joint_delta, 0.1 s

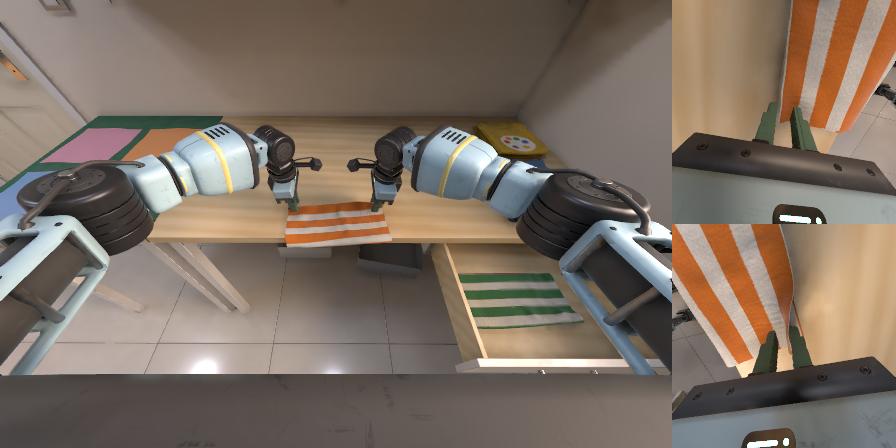R joints 106 17 -90 60 81 -74 -47, 649 -115 817, 11 7 -99, 99 0 11, 18. L joints 108 16 -95 57 86 -72 -49, 653 123 815, 10 -7 -99, -100 1 -10, 20. Torso joints 403. Base. Head 0 52. Camera 190 0 1302, 62 0 -78, 0 -100 0

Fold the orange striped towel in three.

R500487503472503499484513 L498492502481500502489511 B500500500
